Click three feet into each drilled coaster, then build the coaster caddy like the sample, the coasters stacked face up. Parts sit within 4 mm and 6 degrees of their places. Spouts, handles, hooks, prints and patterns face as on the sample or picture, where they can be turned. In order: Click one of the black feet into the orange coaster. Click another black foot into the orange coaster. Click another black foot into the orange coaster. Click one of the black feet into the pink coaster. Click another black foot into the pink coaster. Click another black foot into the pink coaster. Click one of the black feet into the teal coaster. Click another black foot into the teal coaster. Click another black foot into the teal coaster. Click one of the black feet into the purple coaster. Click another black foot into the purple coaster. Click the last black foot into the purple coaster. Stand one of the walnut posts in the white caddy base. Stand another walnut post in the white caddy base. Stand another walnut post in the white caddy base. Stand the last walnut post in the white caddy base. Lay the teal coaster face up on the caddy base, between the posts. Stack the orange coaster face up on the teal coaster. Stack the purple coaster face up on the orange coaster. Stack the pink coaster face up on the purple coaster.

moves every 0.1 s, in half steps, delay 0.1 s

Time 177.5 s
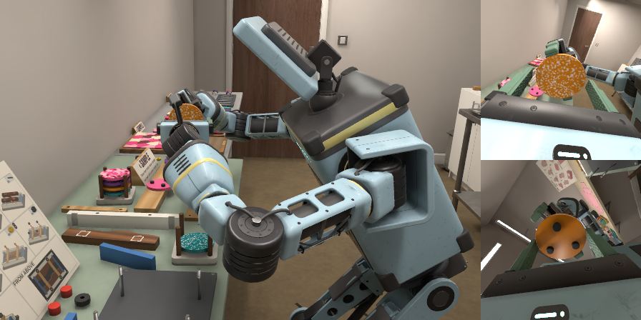C519 R471576537510501400550586506091e505608649 L470575539490500600600500510104e511599420

L500500502
hold
hold
L500500500500500500480
hold
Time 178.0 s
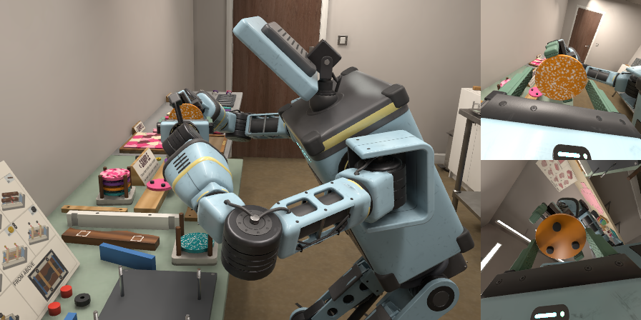C519 R471576537510501400550587506091e505608649 L470575539490500600600500510099e510599420

hold
hold
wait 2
R500500500500500500513 L500500500500500500490
hold
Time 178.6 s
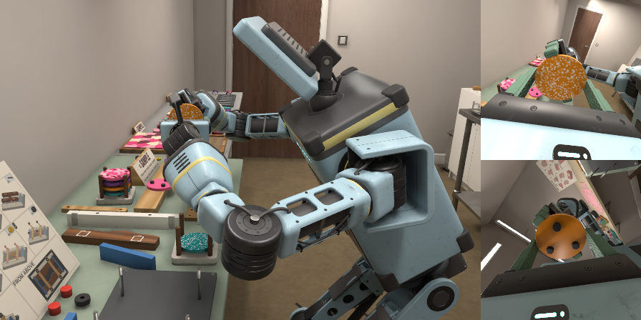C519 R471576537510501400550587505091e505608649 L470575539490500600600500510091e510599420

hold
hold
hold
hold
R498500512 L500500488
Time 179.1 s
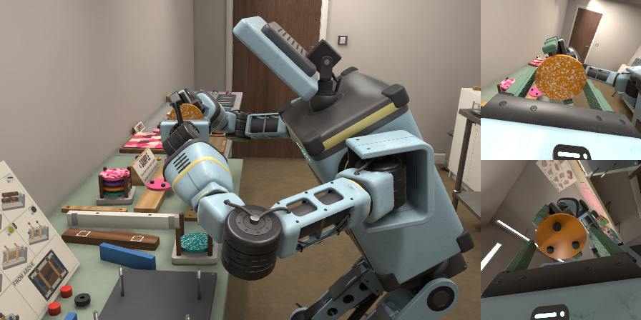C519 R471575537510501400550587505104e505608649 L470575539490500600600500510091e510598420

R497500531 L502500471
R494504554502504498500 L507504450496504503500
R489508573505506495500 L511508440493510507500
R485520585512512488500e555478554 L510516448486514514500
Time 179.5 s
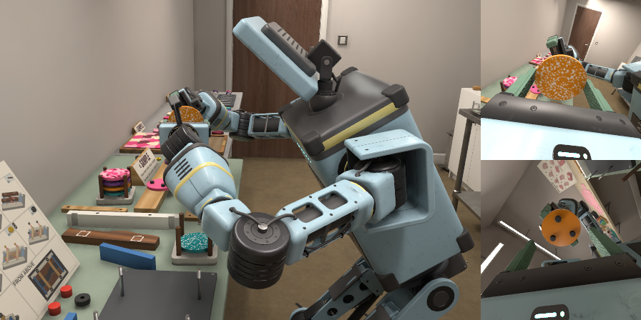C519 R470576548507502400551586506104e511609655 L471576529493503600600503507091e515601415

R481528590518518483500e564464559 L510522462480520517500
R481532586521522481500 L511524478479522519500
R481534574521522479500 L508524489479522519500
R480534568521522479500 L507526493479522519500
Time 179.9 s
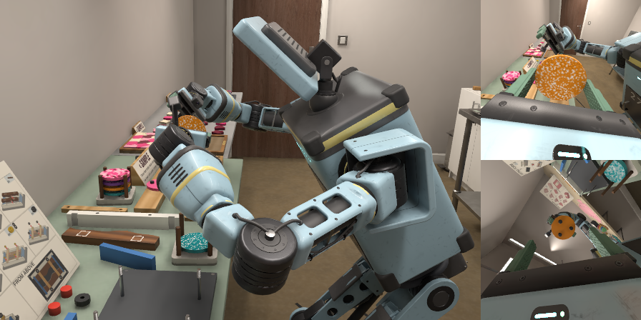C519 R466583566494516402564576509104e524602666 L473581524507518598598516490091e515601415

R480534568521522481500 L507526493479520519500e486476512
R482532567523522480500 L507526493479520519500
R484532567523522480500 L507526493479522519500
R482534567521522481500 L507526491479522519500
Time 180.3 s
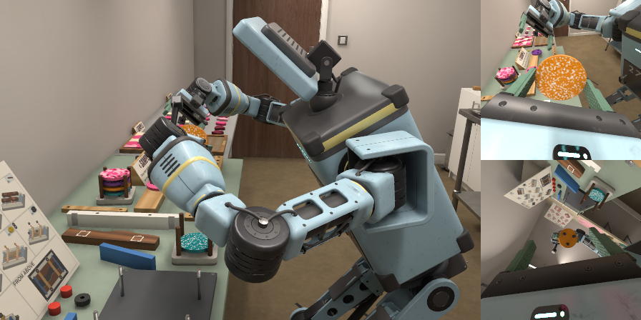C519 R462590580482534408576564509104e533596671 L475587522518535592592527472091e512597418

R482534567521522479500 L507526491477520520500
R482534567521522479500 L507524491477520520500
R484534569523522480500 L507526491478522517500
R484534569523522480500 L504526489478522517500
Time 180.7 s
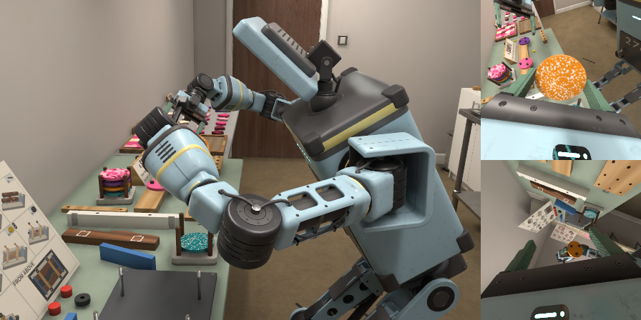C519 R458597595474551418586551504104e537594673 L476593520526552581582533453091e509593422

R484532569521522481500 L504524489479520519500
R484532571521522481500e507488503 L502524490479520519500
R486534571521522481500 L504526489479522519500
R486534569521522479500 L504524489479522519500
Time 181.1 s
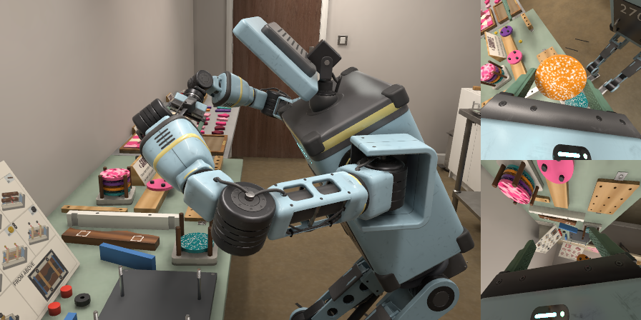C519 R455604610470567432593537496104e539592673 L477598518529568567568535435091e506589425

R486534569523522478500 L504524489479520519500
R486532571523522480500 L502524488479520519500
R486532571521522481500 L502524488479522519500
R486532571521522481500 L502524490477522520500
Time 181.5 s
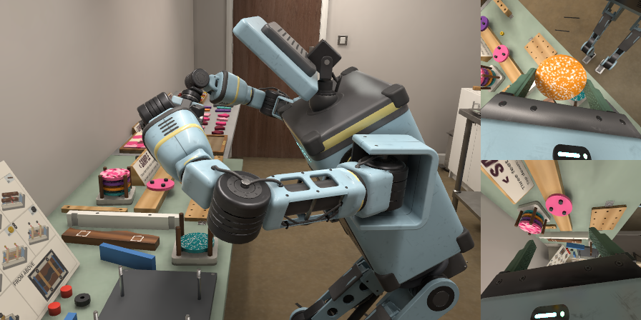C519 R452612625472581449596524486104e537592673 L478603515527582551551532420091e505585429

R488532571523522480500 L502522490477520520500
R488532571523524480500 L502522488479522519500
R490530570521524479500 L500522488479522519500
R490530570521522479500 L500522488479520519500
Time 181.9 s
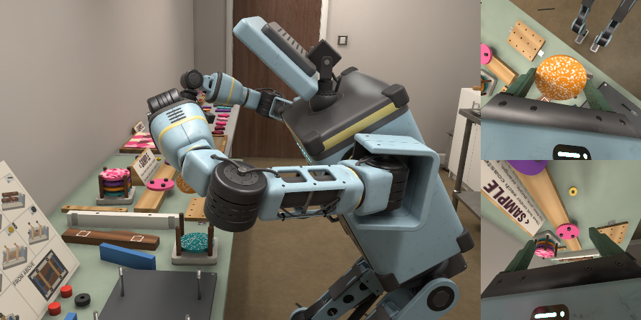C519 R449618641478592467595513472104e533593671 L478608513521592532533524409091e503582432

R488530571523522480500e472496488 L500522488479520519500
R488530571523522480500 L500522488479522519500e498480510
R490532570523522480500 L500526488478522517500
R492540568521522481500 L500530488478520517500
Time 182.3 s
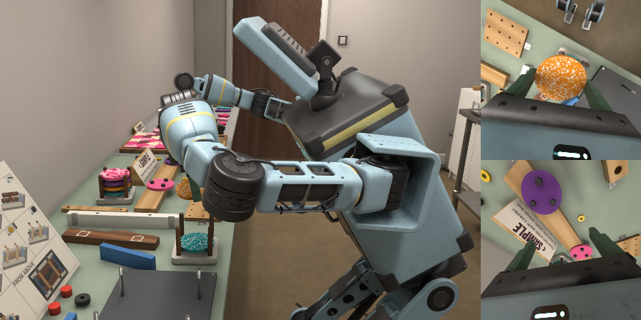C519 R447625656489598486591504458104e527592668 L478613510511598514516512402091e502578434

R492550566521520481500 L500540490480520517500
R494556555518516483500 L499548492484516517500
R495556537513512490500 L499552494490512512500
R497546521507506495500 L501544496495506505500
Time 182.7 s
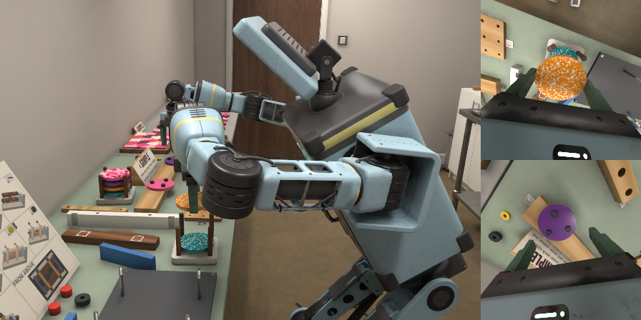C519 R445636668500600498585500447104e521595665 L478623508501600501503501400091e502580436

R499532508504502497500 L502530498498502502500
R500516502 L500516500
hold
hold
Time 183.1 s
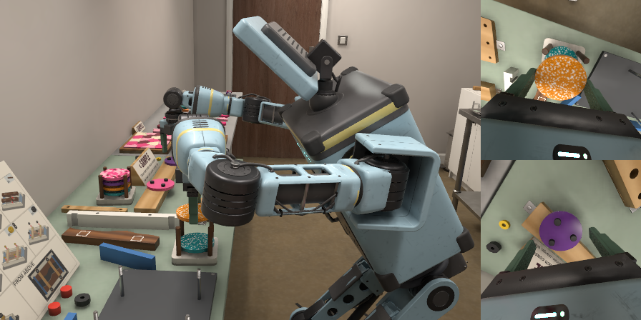C519 R445641669501600500584499446104e521596664 L478628508500600500502500400091e501582435

R500500500
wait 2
R500508500 L500504500
R500516500 L502510498
R500526500 L502516498
R500530500 L502518498
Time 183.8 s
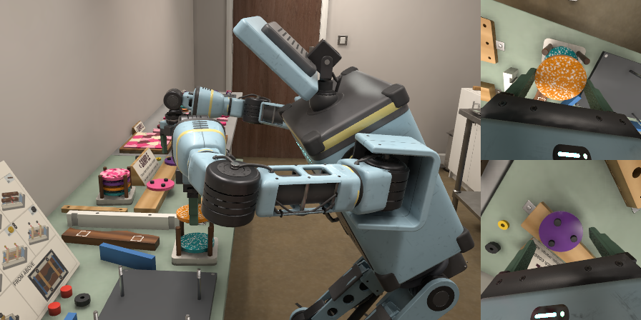C519 R445643669501600500584499446104e521597664 L478629508500600500502500400091e502583435

R500526500 L502520500
R500518500 L500520500
L500526500
R500502500 L500534500e500508500
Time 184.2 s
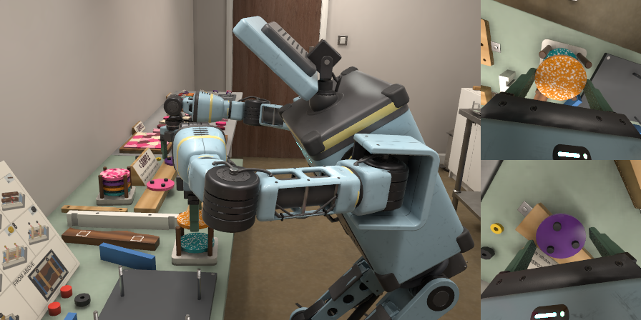C519 R445648669501600500584499446104e521598664 L478634508500600500502500400091e501586435

L500540500e500516498
L500540500e498520502
L500534500
L500520500
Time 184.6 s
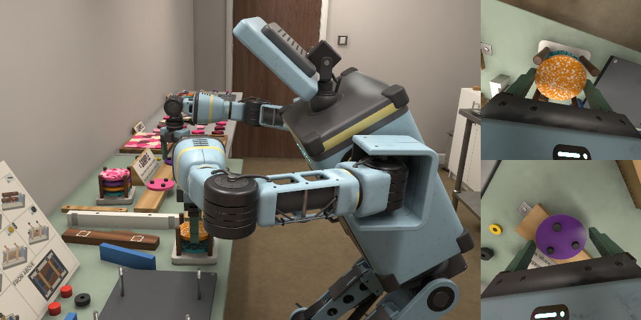C519 R445648669501600500584499446104e521599664 L479642508500600500502500400091e501589434

L500514500
L500506500
hold
hold
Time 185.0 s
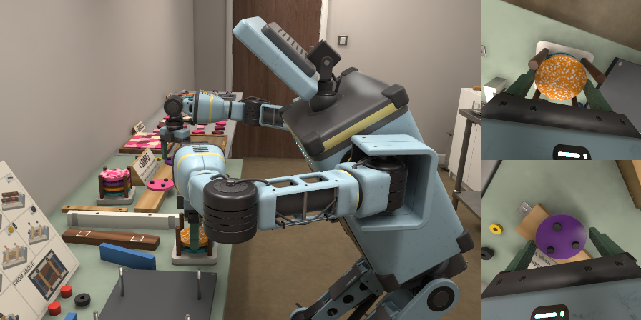C519 R445648669501600500584499446104e521599664 L478644508500600500502500400091e501591434

L500502500
L500504500
hold
hold
hold
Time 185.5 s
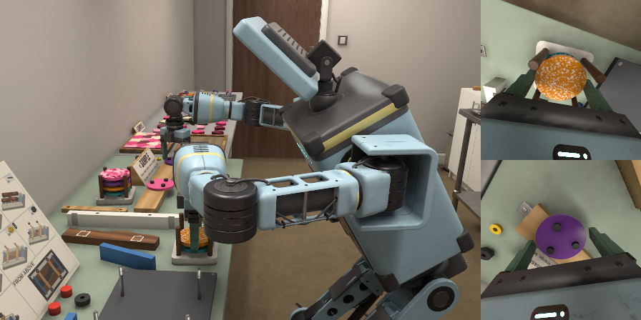C519 R445648669501600500584499446104e521599664 L478644508499600500502500400091e501591434

L500500500500500500500
hold
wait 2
R500500500500500500480 L500500500500500500513
hold
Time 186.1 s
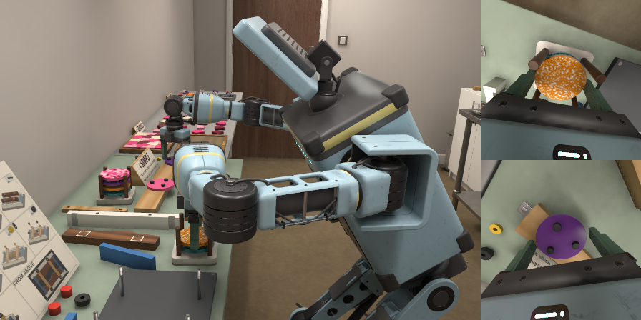C519 R445648669501600500584499446103e521599664 L478644508499600500502500400092e501590434

hold
hold
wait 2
R500486500500500500490 L500488500
R500468498 L500472500500502498500
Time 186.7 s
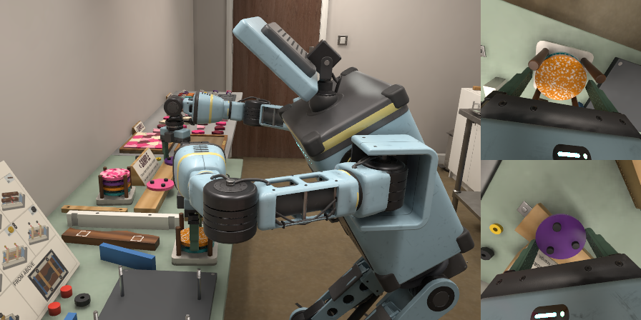C519 R445648669501600500584499446091e521598664 L478644508499600500502500400104e501590434

R501444492498498502500 L500444500
R502428484495494505500 L500422500
R505422463487488510500 L500404502504494497500
R507430442482482515500 L501400504509490493500e504452501
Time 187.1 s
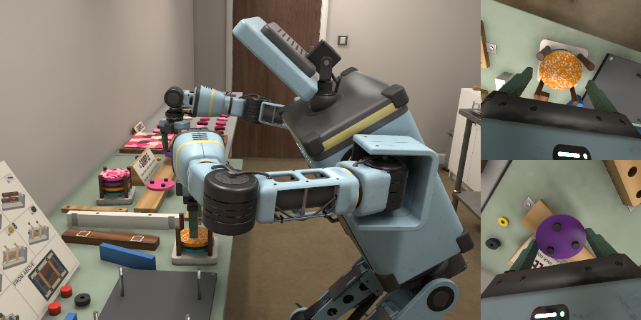C519 R445635666498600497586500449091e522595665 L478631508500600500502500400104e501583435

R510444430479478519500 L501416506514486486500
R509458428479478521500 L501442506519480481500
R509466426477478520500 L501462508523476478500
R509466426477478520500 L499470508523476480500
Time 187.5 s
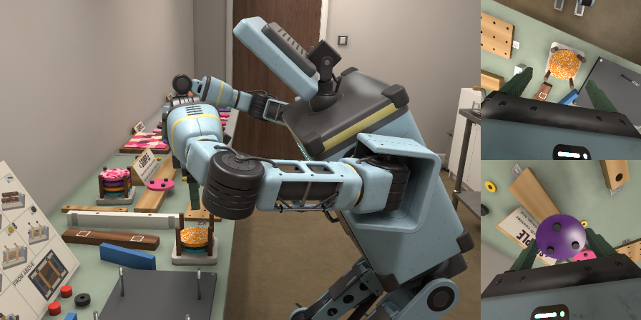C519 R447624651485597482593507463091e529594669 L479615509510599513515511402104e503579433

R511466426477478520500 L500474510523478480500
R511464426477478522500 L501474510523478478500
R511464426477476522500e524492511 L499472508523478478500
R511464426477476520500e522490509 L497472509523478480500
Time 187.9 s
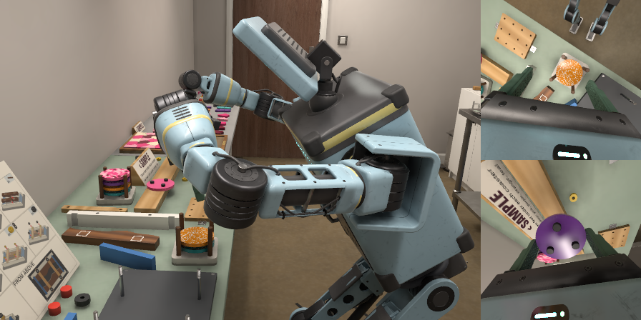C519 R450616635475589463596517477091e534593672 L479609511522592532534524409104e504582430

R511464426477478520500 L498472510523478480500
R513464427477478520500 L500472510523478480500
R513464427477478522500 L497472509521476479500
R513464427477478522500 L497470509521478479500
